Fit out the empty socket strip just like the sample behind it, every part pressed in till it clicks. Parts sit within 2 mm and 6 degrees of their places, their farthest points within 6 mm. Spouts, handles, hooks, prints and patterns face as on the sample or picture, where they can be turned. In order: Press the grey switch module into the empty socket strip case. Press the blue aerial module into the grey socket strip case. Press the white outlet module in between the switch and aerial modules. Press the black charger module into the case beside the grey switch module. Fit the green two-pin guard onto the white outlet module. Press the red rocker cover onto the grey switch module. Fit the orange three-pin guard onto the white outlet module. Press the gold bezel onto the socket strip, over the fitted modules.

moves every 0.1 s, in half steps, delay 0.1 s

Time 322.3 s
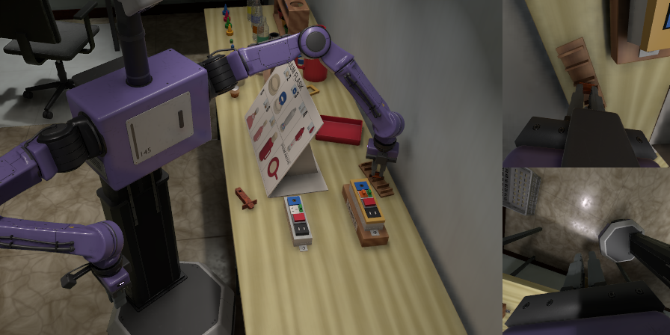C542 R421763426500600499432500574013e338699437 L605788567502599510403500524014e545681590

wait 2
L500494500
L500480500e495492511
L500462500501496498500e492482516
L498446499500488500500e489472514
L496430495500476500500e486460508
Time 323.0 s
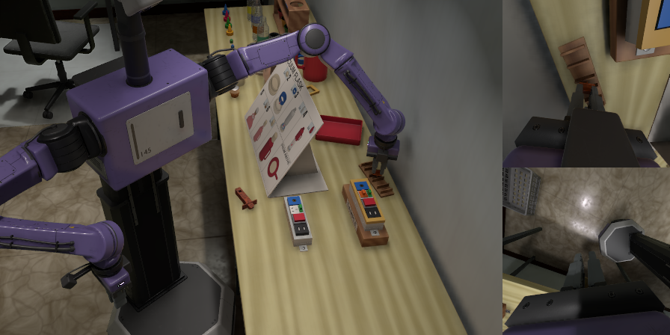C542 R421763426499600499432500574013e338699437 L605784567503599510402500521014e544678592

L493414489500464500500e481448500
L487406478502456501500e479442492
L480404467502452501500
L473410456502450501500
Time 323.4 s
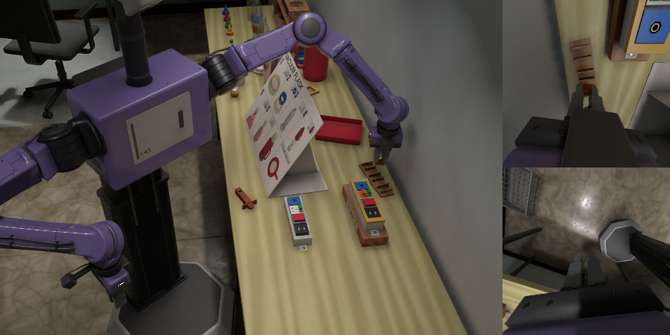C542 R421763426499600499432500574013e338699437 L604769564501599510400501500014e541669592

L465418446500450500500
L457428436500450500500
L451438431500450500500
L444450426501450503500
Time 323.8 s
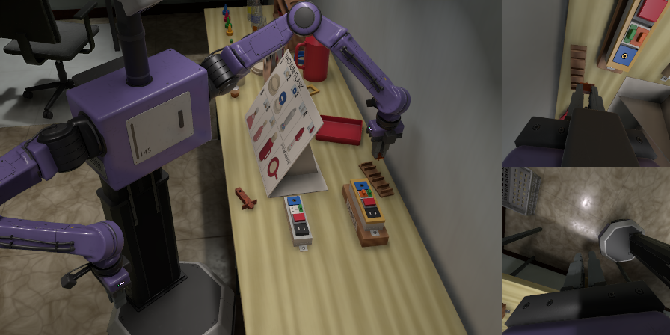C542 R421763426499600499432500574013e338699437 L597757554498599510404501472014e537659586

L436462424501450503500
L432472424499450502500
L426480425500450500500e470460456
L420488431500450500500
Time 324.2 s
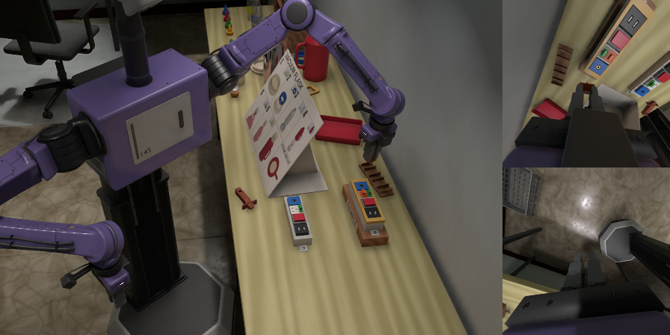C542 R421763426499600499432500574013e338699436 L587752542495599509416501446014e532651577

L416494435499448502500
L411500442499450502500
L408504444499450502500
L405508452500450500500
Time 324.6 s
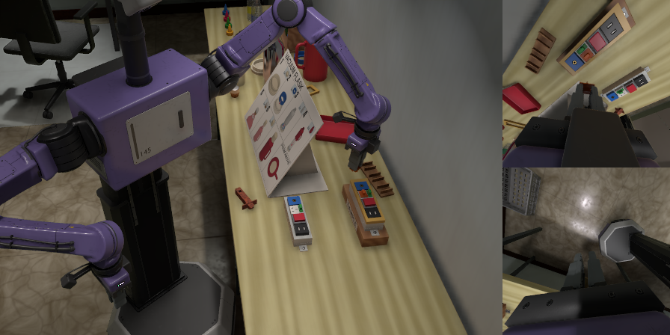C542 R421763426499600499432500574013e338699436 L573751532492599507435501424014e526645570

L402512457500450500500
L400516465500450500500
L399520469499450502500
L400526477499450502500
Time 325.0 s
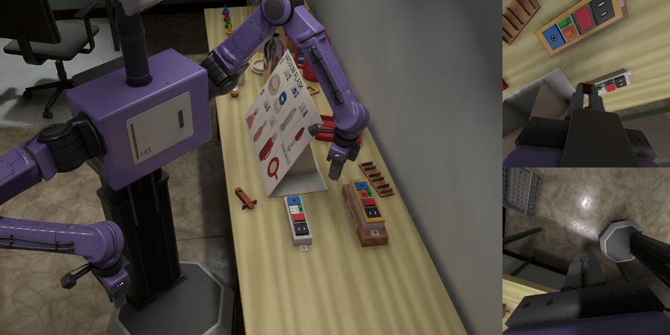C542 R421763426499600499432500574013e338699436 L559753526491599506455501410014e520641565

L402534480499450502500
L406544485500450500500
L412554491500450500500
L423566496500450500500
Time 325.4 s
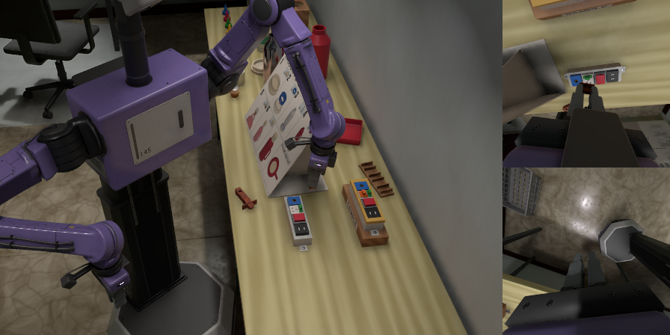C542 R421763426499600499432500574013e338699437 L543759522490599503483501402014e513638559

L437578497500452500500
L456582499500460500500
L474578501500474500500
L488562500500486500500
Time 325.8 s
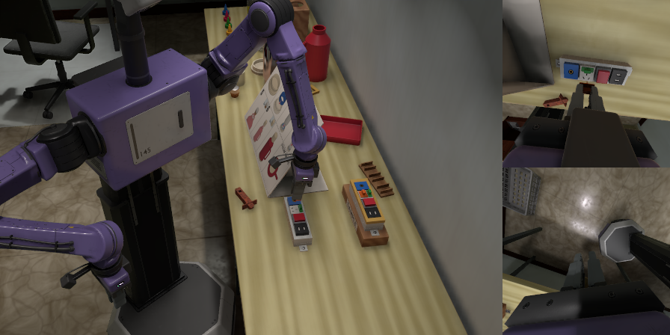C542 R421763426500600499432500574013e338699437 L533771522490599500508501400014e513641550

L497542501
L500522500
L500510500
L500504500
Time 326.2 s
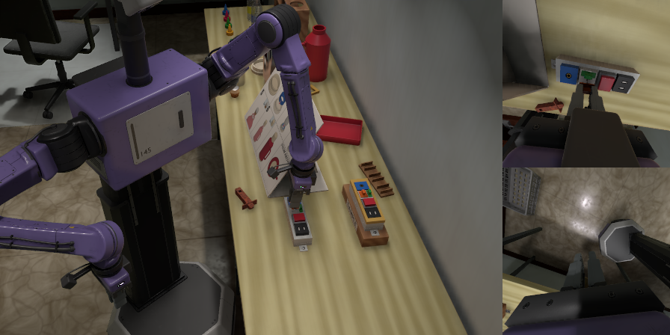C542 R421763426500600499432500574013e338699437 L532778522490599500512501401014e517645545

hold
hold
hold
L502502501497500501500
L503504502
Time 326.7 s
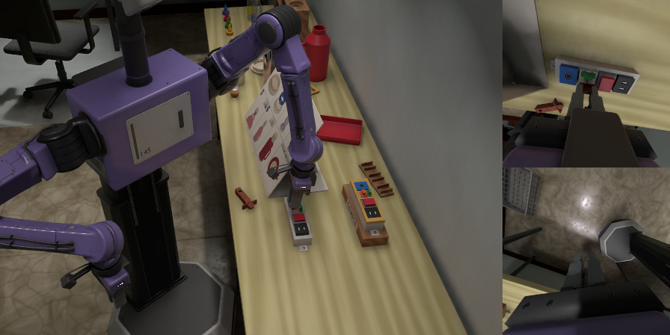C542 R421763426500600499432500574013e338699437 L532778522490599500512501401014e517646545

L502506504
L502506501498500499500
L500506500
L500506500
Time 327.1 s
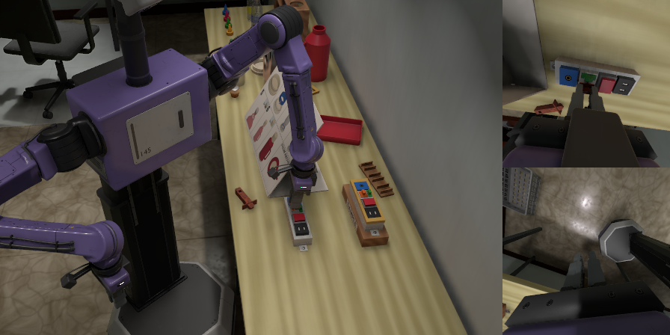C542 R421763426500600499432500574013e338699437 L533779522490599499512500401014e518646546

L500508500
L500510500
hold
L500506500
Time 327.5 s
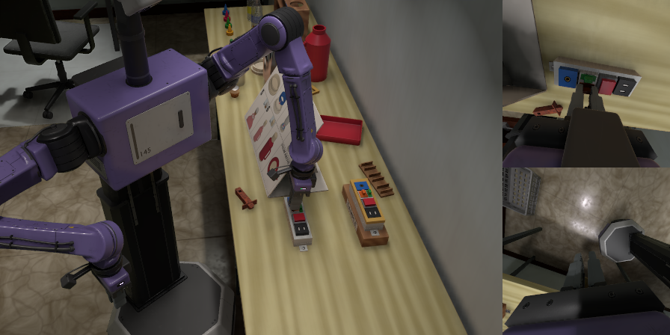C542 R421763426500600499432500574013e338699437 L533781522490599498512500401014e519648545

hold
hold
hold
L500506500
L500512500
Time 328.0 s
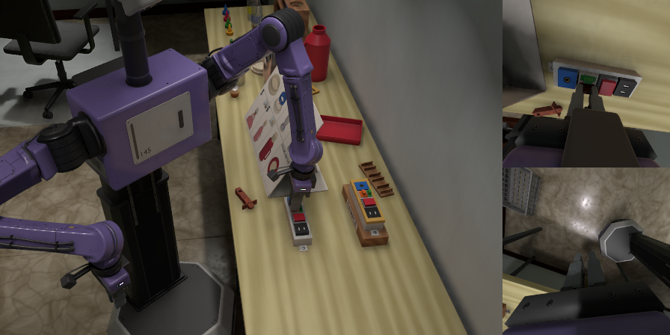C542 R421763426500600499432500574013e338699437 L532781522490599498512500401014e519648545

L500522500
L500528500
L499532502
L500538500
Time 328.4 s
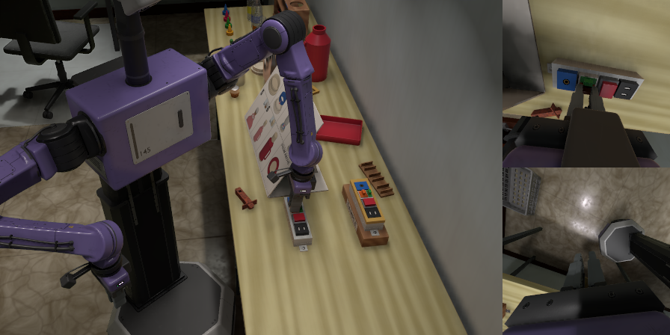C542 R421763426500600499432500574013e338699437 L533783522490600498512499401015e520649544

L500536500
hold
hold
hold
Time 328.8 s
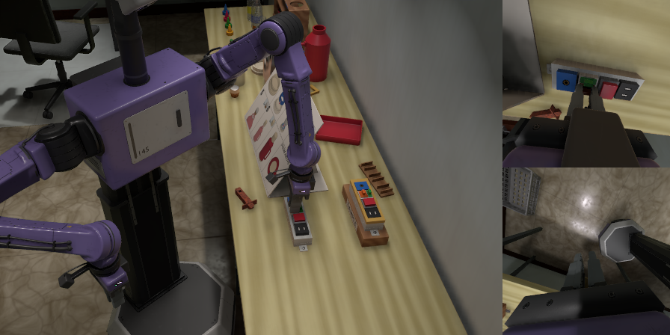C542 R420763427500600499432501574013e338699436 L533784522492600498512499401015e520650543

L500524500
L500516500
L500510500
L500506500500500504510
L500504500500500504507
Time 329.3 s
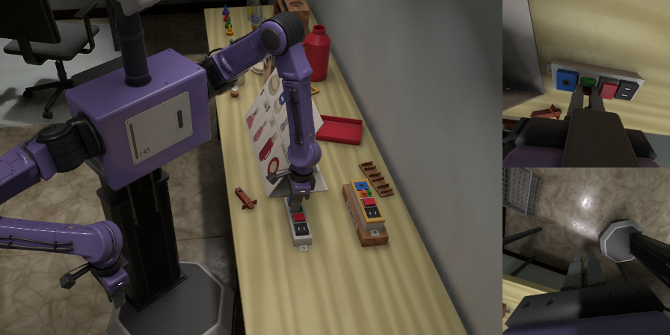C542 R421763426500600499432500574013e338699437 L533783522491600499512500401024e520649543

hold
hold
L499502502
L499486502
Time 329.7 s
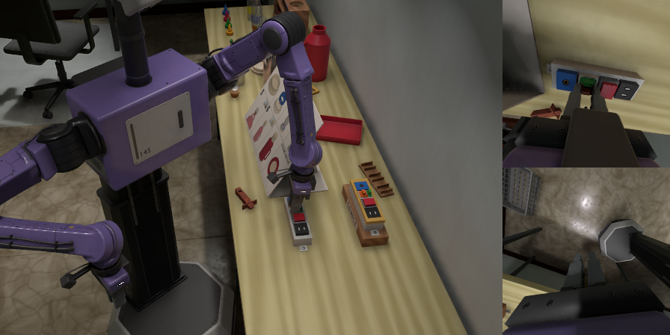C542 R421763426500600499432500574013e338699437 L533783522490600498512500401022e520650544

L505464503
L531442507e486464543
L560428513499500497500e490462555
L587426522e499470560
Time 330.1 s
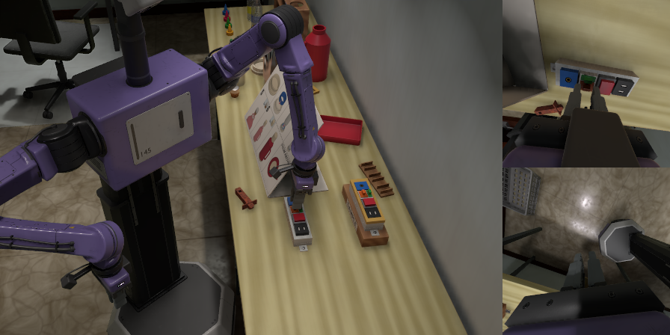C542 R421763426500600499432500574013e338699437 L535778522490599498512500401022e519646547

L602430532499502497540
L610434539501502498540
L609438547501502498536
L606438557
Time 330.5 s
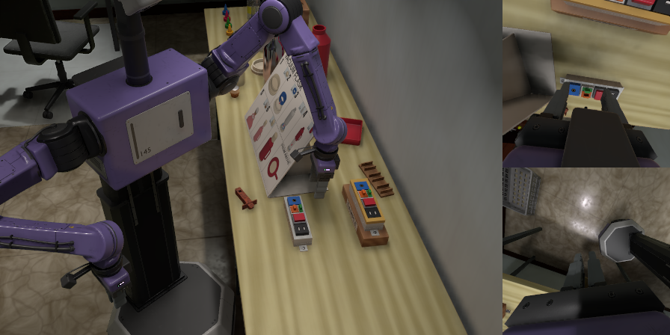C542 R421763426500600499432500574013e338699437 L551766527491600498511499401064e519642557

L601440566502500497500
L595440574500502496500
L590442583
L583444590
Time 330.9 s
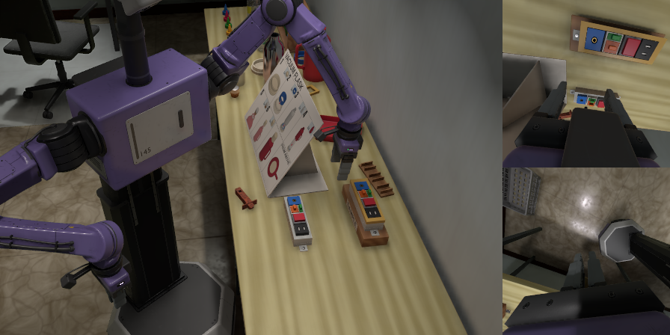C542 R421763426500600499432500574013e338699437 L567756538493600498511499401072e520641566

L576444598502500497500
L567448601502500497500e499500560
L557454600
L544464585501502498500e498500538
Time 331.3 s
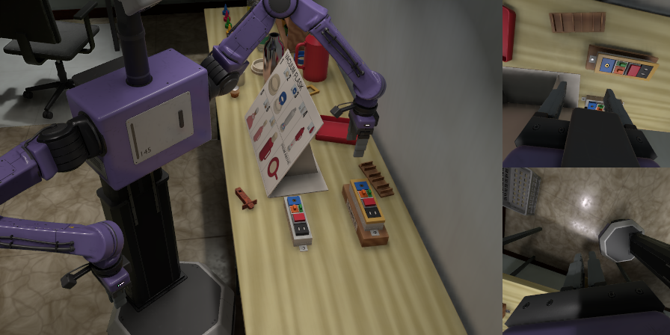C542 R421763426500600499432500574013e338699437 L581746556494600498510499401072e521641578

L531476568e496498514
L519488542
L509494520501500498500
hold
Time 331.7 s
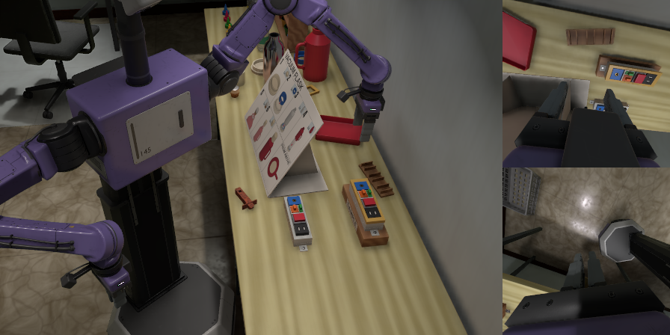C542 R421763426500600499432500574013e338699437 L585743565495600498510499400072e520641580

L499500502
hold
hold
B500500504
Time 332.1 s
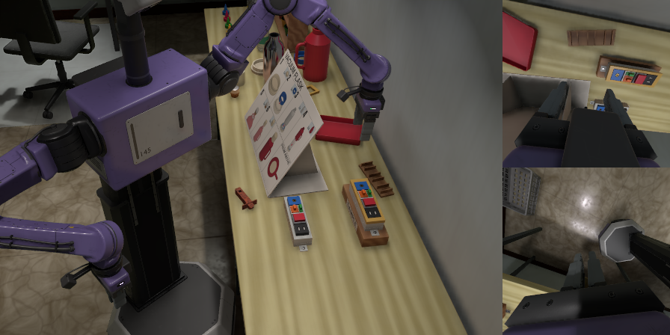C542 R421763426500600499432500574013e338699437 L585743565495600499510499400072e520640580

B500500514
B500500530
R502500501 L501500503 B500500546
R503498502 L501502505 B500500558
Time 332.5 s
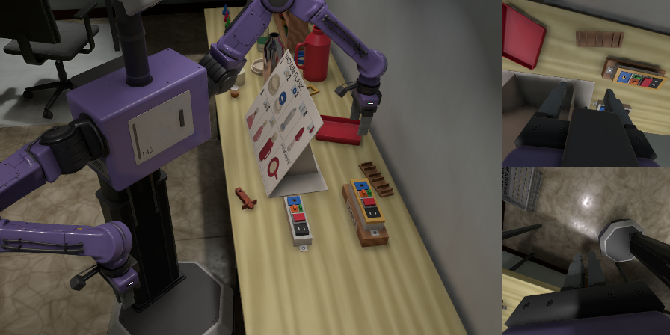C542 R430763426500600499427500568013e347699431 L583743577495600499517499402072e517640588

B500500566
L500500504 B500500571
R502500501 B500500572
B501500569
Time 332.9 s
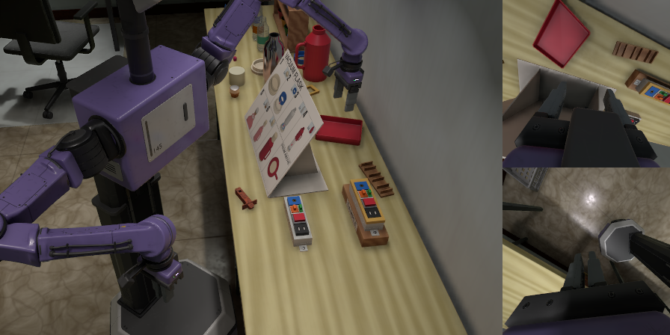C542 R452763431500600499416500554013e366699421 L574743607496600497535499406072e509640603

R500500500 B501500563
B501500554
B501500542
R498500499 L501500498 B501500526
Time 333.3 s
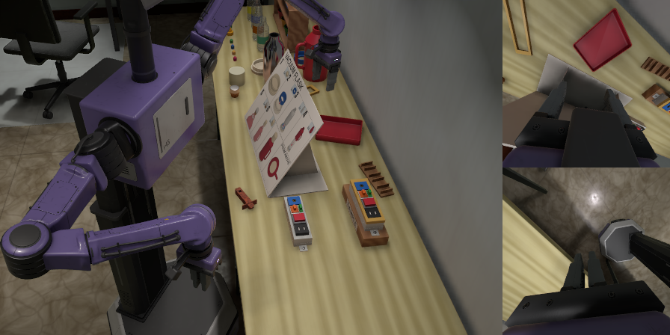C542 R473763439500600499407500537013e394699412 L560743636496600496552499415072e495640621

R497500498 B501500511
L501500494
R498502496
hold
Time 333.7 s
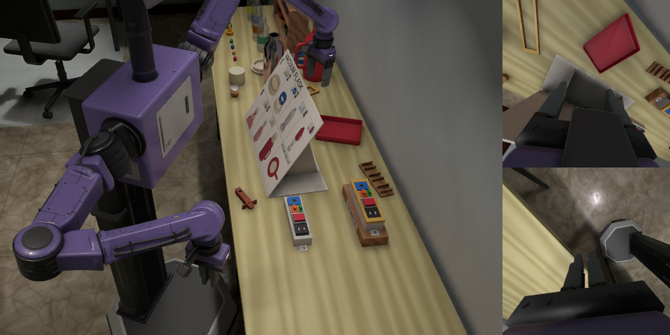C542 R475763440500600499406500535013e397699412 L559743638496600497554499416072e494640622

hold
hold
L510506518
L522514537
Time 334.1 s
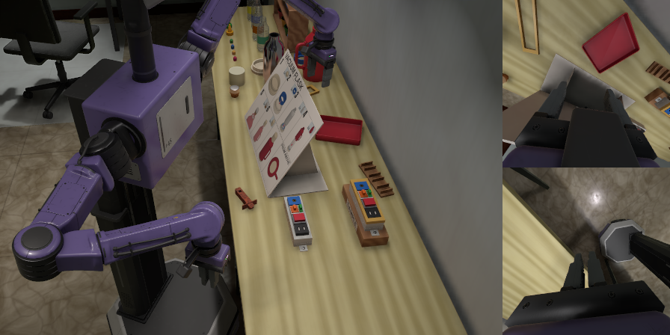C542 R475763440500600499406500535013e396699412 L559743638496600497553499416072e494640622

L534532563501500498500
L543548584501502498500
L541560602
L535568612502502497500
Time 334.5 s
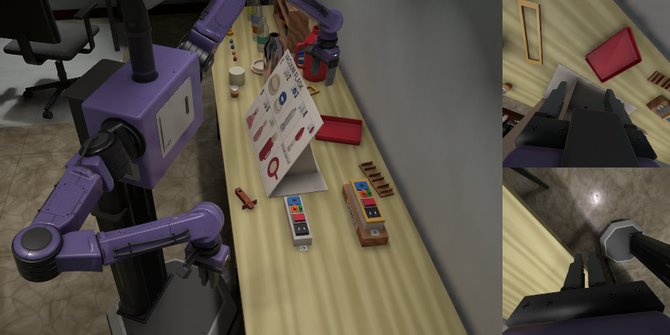C542 R475763440500600499406500535013e396699412 L565749650496600497553499415072e501649629

L518574616
L502576616
L483578613502502497500
L467580609
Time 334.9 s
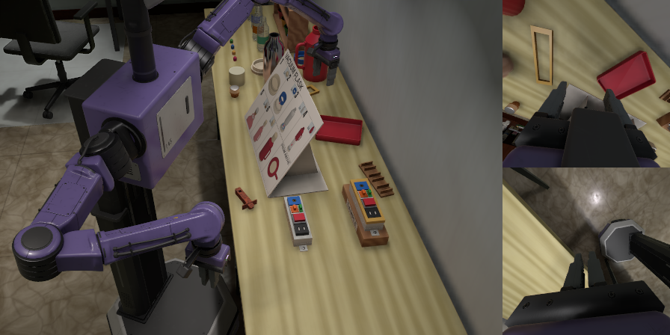C542 R475763440500600499406500535013e396699412 L567762668497600497552499415072e505661638

L451580604502502497500
L438580595
L427580586504502498500
L425578574
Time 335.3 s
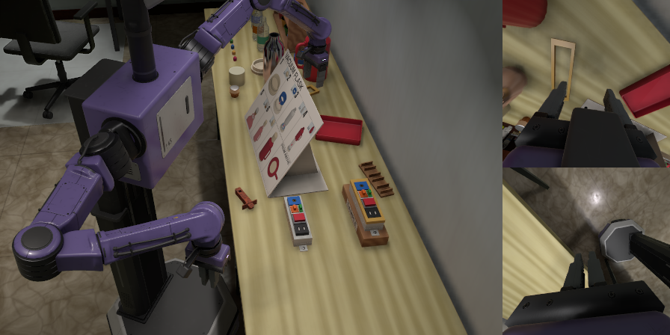C542 R475763440500600499406500535013e396699412 L558775684499600498551499414072e502670647

L435572557504500498500e473536540
L453562539e480534533
L473542521501500498500e488524521
hold
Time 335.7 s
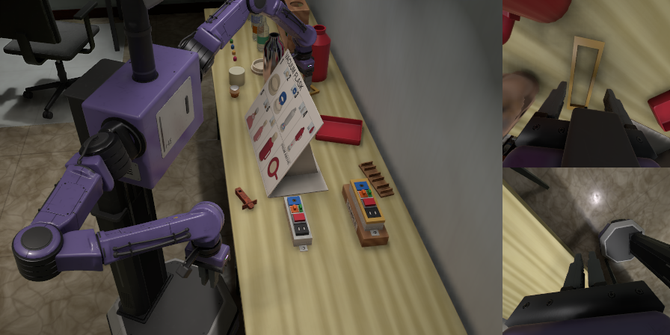C542 R475763440500600499406500535013e396699412 L549785692500600499551499414072e499676653

L496508502
L498502499
hold
hold
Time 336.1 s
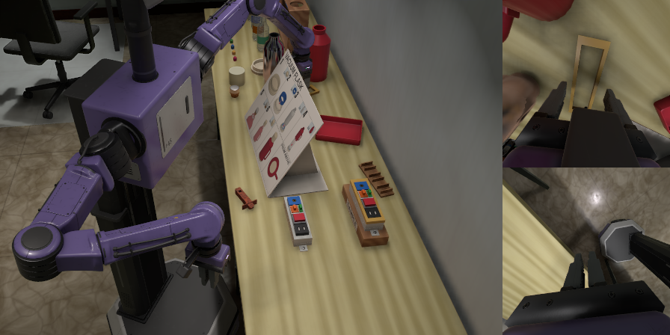C542 R475763440500600499406500535013e396699412 L548786692500600499551499414072e499676653

hold
L499520502
L499538502503500499500
L496550502
L499546502
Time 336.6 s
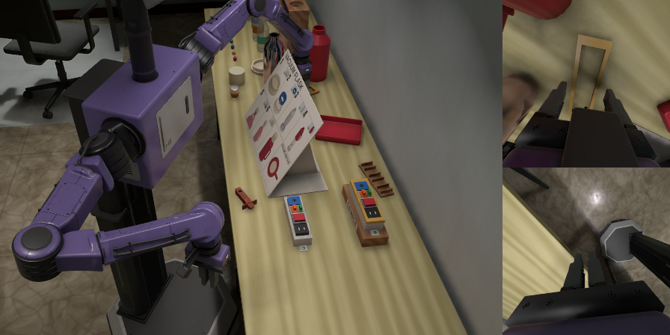C542 R475763440500600499406500535013e396699412 L548791692500600500551500414072e500679654

L499532502
hold
hold
hold
